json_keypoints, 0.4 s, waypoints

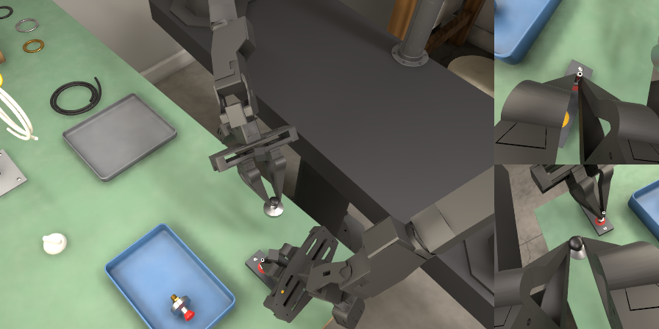R 349 135 93, 12 69 -71, 99 -16 1, 16. L 414 208 31, 15 -64 -75, -95 -30 7, 5. Camera 626 416 706, -37 -47 -80, -79 61 1
{"right": {"points": [335.0, 51.9, 178.7, 331.3, 137.8, 93.1, 367.3, 132.1, 93.6]}, "left": {"points": [396.6, 285.1, 121.1, 402.4, 204.2, 31.8, 426.0, 211.6, 30.1]}}

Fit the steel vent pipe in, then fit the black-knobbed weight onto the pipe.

{"right": {"points": [335.3, 51.2, 177.9, 335.9, 137.0, 93.0, 362.0, 132.8, 93.0]}, "left": {"points": [386.7, 290.9, 115.6, 402.4, 206.3, 31.4, 421.5, 212.2, 31.4]}}
